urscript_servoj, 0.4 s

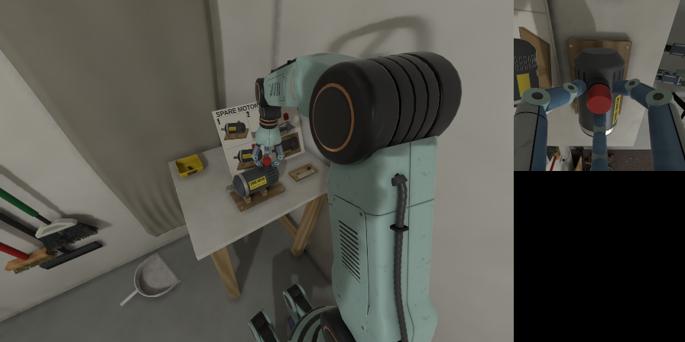R joints 17 12 88 3 70 -167, 459 -135 142, -1 0 -100, -86 51 1, 39, tips 0 -28 147, 24 14 147, -24 14 146. Torso joints 153. Base. Head -32 43. Camera 53 166 558, 62 -39 -68, -53 -85 0
servoj([0.2963, 0.2071, 1.5331, 0.0588, 1.2204, -2.9125])
rq_move(185)
set_thumb([0.000, -0.028, 0.147])
set_index([0.024, 0.014, 0.147])
set_middle([-0.024, 0.014, 0.146])
set_torso([0.153])
set_base([0.000, 0.000, 0.0000])
set_head([-0.5598, 0.7506])

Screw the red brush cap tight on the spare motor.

servoj([0.2963, 0.2069, 1.5334, 0.0589, 1.2201, -2.9022])
rq_move(213)
set_thumb([0.000, -0.018, 0.147])
set_index([0.016, 0.009, 0.147])
set_middle([-0.017, 0.010, 0.147])
set_base([0.000, 0.000, 0.0003])
